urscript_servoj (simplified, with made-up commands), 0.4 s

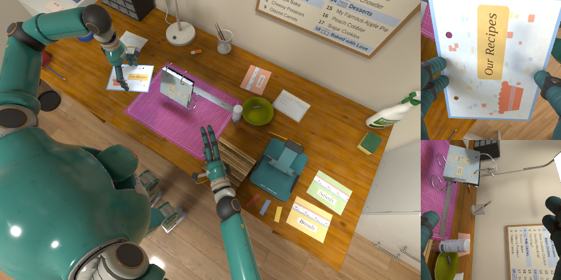R joints 32 83 -45 132 22 7 55, 398 -120 283, 47 87 -15, 17 7 98, 120, tips 0 -69 145, 12 68 146, -12 68 147. L joints 67 75 -37 117 98 -107 98, 383 280 298, -1 0 -100, -77 -64 1, 99, tips 0 59 146, 12 -57 146, -12 -57 147. Torso joints 485. Base. Camera 245 -306 948, 24 25 -94, 70 -71 -1
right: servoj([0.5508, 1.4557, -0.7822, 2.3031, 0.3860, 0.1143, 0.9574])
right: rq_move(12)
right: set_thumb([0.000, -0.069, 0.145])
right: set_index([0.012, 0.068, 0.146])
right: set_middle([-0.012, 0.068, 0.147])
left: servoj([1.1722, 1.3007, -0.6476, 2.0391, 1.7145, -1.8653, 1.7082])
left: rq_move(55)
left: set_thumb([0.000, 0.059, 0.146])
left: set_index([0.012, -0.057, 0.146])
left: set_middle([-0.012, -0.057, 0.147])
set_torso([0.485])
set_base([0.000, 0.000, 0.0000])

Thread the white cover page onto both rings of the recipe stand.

right: servoj([0.5479, 1.4576, -0.7798, 2.3029, 0.3864, 0.1163, 0.9570])
left: servoj([1.1750, 1.2984, -0.6489, 2.0393, 1.7147, -1.8677, 1.7111])
left: rq_move(85)
left: set_thumb([0.000, 0.051, 0.146])
left: set_index([0.012, -0.049, 0.147])
left: set_middle([-0.012, -0.051, 0.147])
set_base([-0.027, 0.056, 0.1050])
